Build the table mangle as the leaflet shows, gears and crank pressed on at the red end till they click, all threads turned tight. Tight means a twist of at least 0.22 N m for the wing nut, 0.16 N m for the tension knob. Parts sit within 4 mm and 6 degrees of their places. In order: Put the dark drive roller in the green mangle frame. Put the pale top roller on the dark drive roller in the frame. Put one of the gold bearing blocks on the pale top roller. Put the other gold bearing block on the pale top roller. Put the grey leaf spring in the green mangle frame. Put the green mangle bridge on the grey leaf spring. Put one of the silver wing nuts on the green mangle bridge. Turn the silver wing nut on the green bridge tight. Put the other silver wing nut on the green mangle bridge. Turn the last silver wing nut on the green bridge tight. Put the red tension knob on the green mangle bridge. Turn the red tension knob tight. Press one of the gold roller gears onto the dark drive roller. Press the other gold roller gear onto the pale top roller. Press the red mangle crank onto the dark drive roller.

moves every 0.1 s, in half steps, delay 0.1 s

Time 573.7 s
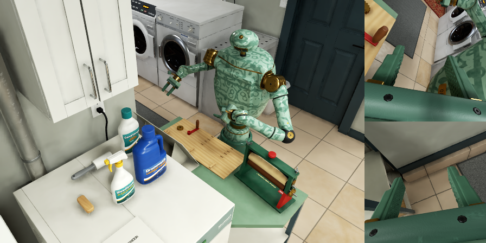C538 R467810731436565458445500584062e571766777 L555777629446535577556447564058e650782576

L433532515485520514500
L413542517480526517500
L400550519477530520500
L393554521475532521500
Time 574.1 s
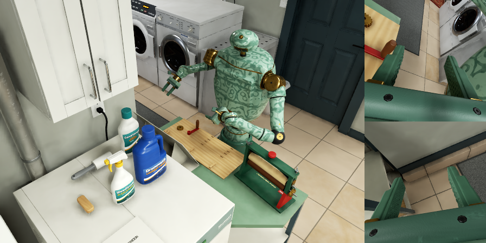C538 R467810731436565458445500584062e571766777 L539784632455539580571461559058e629783576

L393554521475532521500
L392554519475532521500
L392554519474530523500
L400556517475528521500
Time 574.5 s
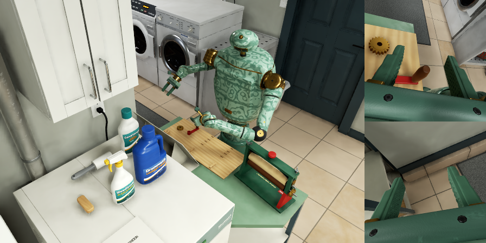C538 R467810731436565458445500584062e571766777 L517796637468547582588482544058e602777581

L412556515478524518500
L434552511483518514500
L454546507488512511500
L474536502492506506500
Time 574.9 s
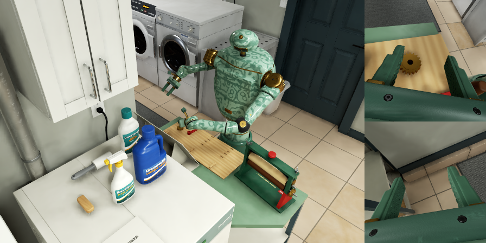C538 R467810731436565458445500584062e571766777 L500807640476554580595497530058e585770591

L489524501
L496512499
L500504500
hold
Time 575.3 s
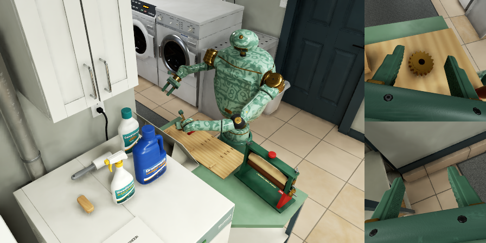C538 R467810731436565458445500584062e571766777 L498811640477556579596500528058e583769593

hold
L499506502
L500516506
L498528512
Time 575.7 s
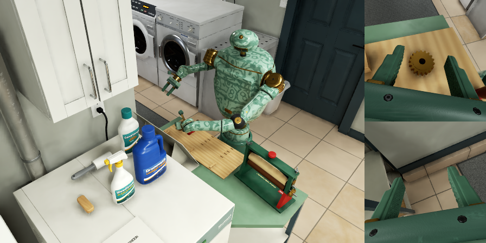C538 R467810731436565458445500584062e571766777 L498812640476556579596500529058e583770593

L498536514
L496536513
L496532511
L500524508499500502500
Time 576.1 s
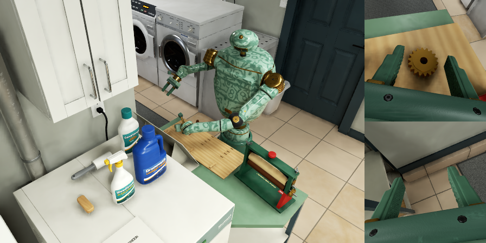C538 R467810731436565458445500584062e571766777 L497820643476556579596500529058e580771599

L500516506
L499508502
hold
hold
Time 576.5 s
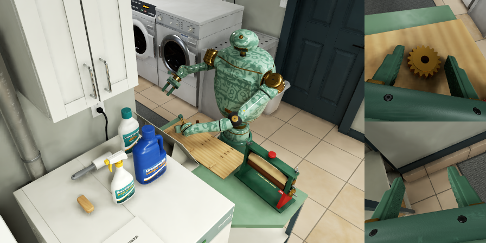C538 R467810731436565458445500584062e571766777 L497822644476556579596500529058e580771601

hold
L500498500500500500460
L500500500500500500460
L500500500500500500460
L502500501500500500490
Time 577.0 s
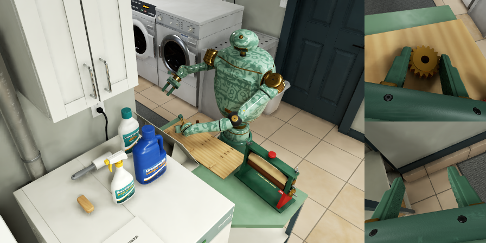C538 R467810731436565458445500584062e571766777 L497822644476556579596500529040e580771601

L502496501500500500490
L500488500500500500490
L503474499501498498500
L508462494503496497500
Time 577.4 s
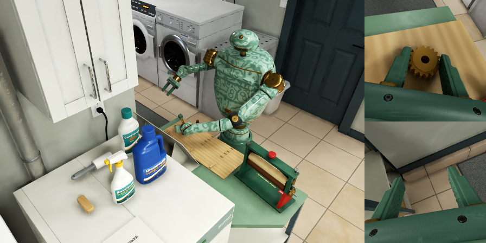C538 R467810731436565458445500584062e571766777 L497821644476556579596500529040e580771600

L522450482506488494500e543518455
L539440468507480490500e566528441
L558438455513470485500e590534432
L575442446519462481500e609536433
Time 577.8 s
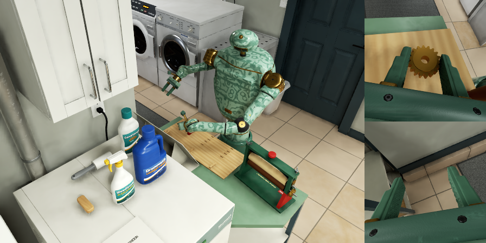C538 R467810731436565458445500584062e571766777 L503810639470555578592494539040e589774591

L589454444524458478500
L598466447530456478500
L603478452534456479500
L608488456536456480500
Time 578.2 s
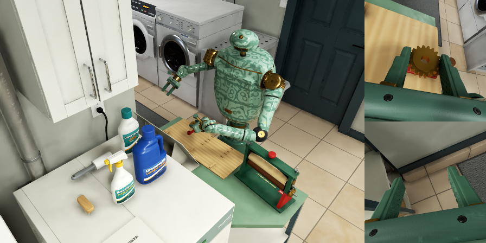C538 R467810731436565458445500584062e571766777 L524801626451546574570469565040e622784578

L611494459537458482500
L613498460537458482500
L614498458539460483500e659498535
L613498453538462485500
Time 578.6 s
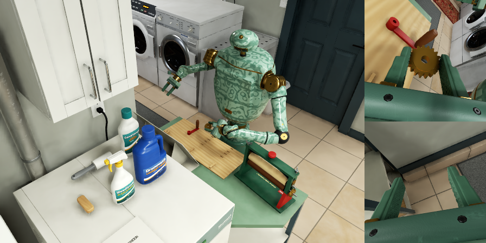C538 R467810731436565458445500584062e571766777 L547800617435535567543444571040e655786582

L612498449538464487500
L613498447538466487500
L613498445538468487500e620438544
L612498443538470487500e606436550
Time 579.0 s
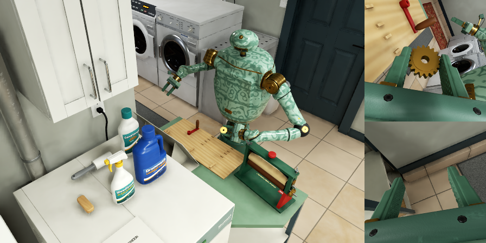C538 R467810731436565458445500584062e571766777 L571799607422525558520423561040e684775590

L608498435536472484500e588434546
L602496427535472482500
L593492418532472477500
L582486406528474471500
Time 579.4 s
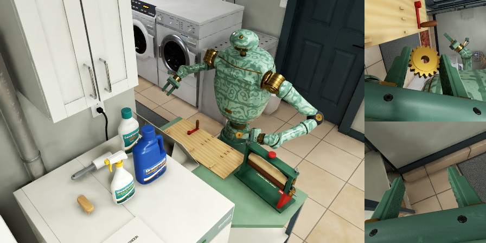C538 R467810731436565458445500584062e571766777 L592798592415524547498409542040e700761598

L568482402524478470500
L554482406520480470500
L541484423516484476500
L528488444510488482500
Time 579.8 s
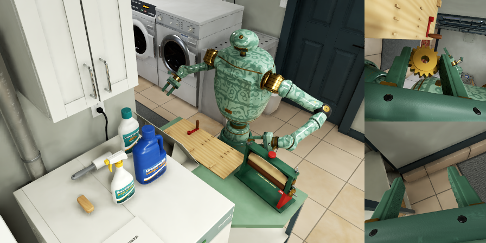C538 R467810731436565458445500584062e571766777 L604794574415535540474407526040e704749595

L517494465505492489500
hold
hold
hold
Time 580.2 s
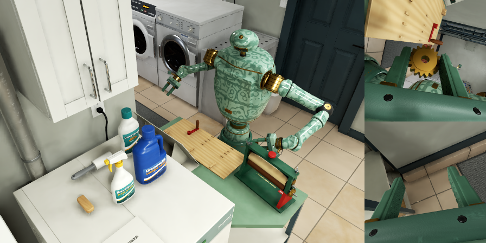C538 R467810731436565458445500584062e571766777 L606794570416538538469408523040e704747594

hold
B500505500
B500515500
B500527500
B500536500
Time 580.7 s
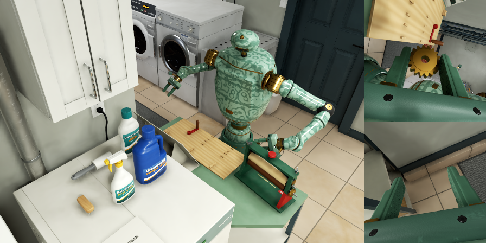C538 R471810727436565458445500584062e575766773 L610793566416538537468408523040e708747590

B500542499
B500546499
B500547499
B500544500
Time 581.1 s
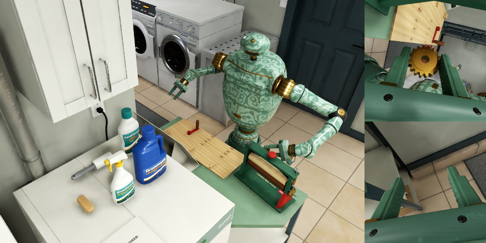C538 R484810714436565458445500584062e588766760 L623794553416538538469408523040e721748577

B500538500
B500530500
B500519500
hold
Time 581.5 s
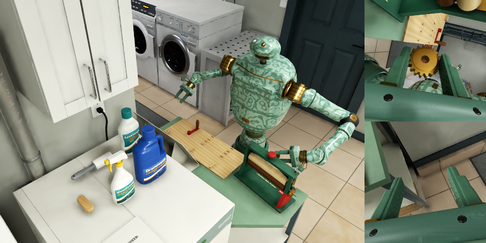C538 R494810705436565459446500584062e597766751 L633794544416538538469408523040e730748568

hold
hold
hold
hold
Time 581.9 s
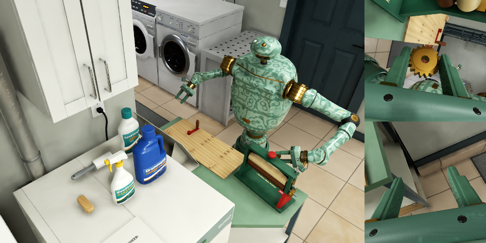C538 R493810705436565458446500584062e597766751 L632794544416538538469408523040e730748568

hold
hold
L511498491503498497500
L524498476506494494500
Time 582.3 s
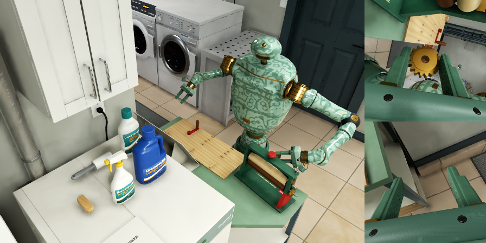C538 R494810705436565458445500584062e597766751 L633794544416538538469408523040e730748568

L543498455512488489500e506504514
L559496439517484484500e505514518
L573494420520480483500e499508504
L576496404521480486500
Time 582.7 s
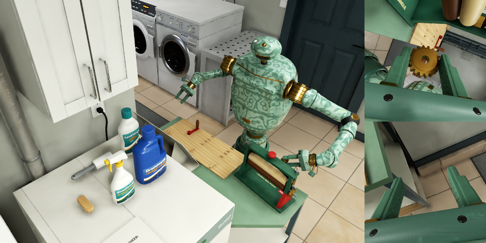C538 R494810705436565458445500584062e597766751 L643793533416542534459410511040e731748570

L569494392519482493500
L558494386515484500500
L541492383514482502500
L526490382517480499500
